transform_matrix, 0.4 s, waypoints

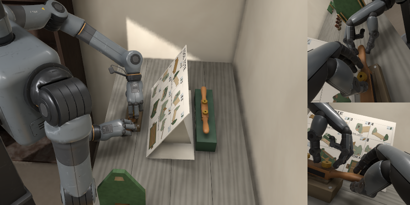R 388 -54 65, 69 -7 -72, 51 -66 55, 21, tips 17 28 124, 25 63 125, 6 66 125, -13 41 65. L 458 -7 82, -1 2 -100, 58 81 1, 31, tips 17 -23 124, 26 -70 125, 6 -71 125, -13 -40 66. Base. Camera -188 -747 1063, 53 50 -69, 69 -72 0
right matrix: 0.512 0.515 0.688 0.388 0.752 -0.655 -0.069 -0.054 0.415 0.553 -0.722 0.065; gripper: 0.021; thumb: 0.017 0.028 0.124; index: 0.025 0.063 0.125; middle: 0.006 0.066 0.125; ring: -0.013 0.041 0.065
left matrix: -0.812 0.584 -0.013 0.458 0.583 0.812 0.019 -0.007 0.021 0.008 -1.000 0.082; gripper: 0.031; thumb: 0.017 -0.023 0.124; index: 0.026 -0.070 0.125; middle: 0.006 -0.071 0.125; ring: -0.013 -0.040 0.066
base: 0.000 0.000 0.000

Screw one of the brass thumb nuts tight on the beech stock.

right matrix: 0.512 0.514 0.688 0.388 0.752 -0.656 -0.070 -0.054 0.415 0.553 -0.722 0.065; gripper: 0.019; thumb: 0.017 0.030 0.123; middle: 0.006 0.065 0.124; ring: -0.013 0.041 0.064
left matrix: -0.971 -0.239 -0.012 0.457 -0.239 0.971 0.008 -0.008 0.009 0.010 -1.000 0.082; thumb: 0.017 -0.022 0.124; index: 0.026 -0.070 0.124; middle: 0.006 -0.070 0.124
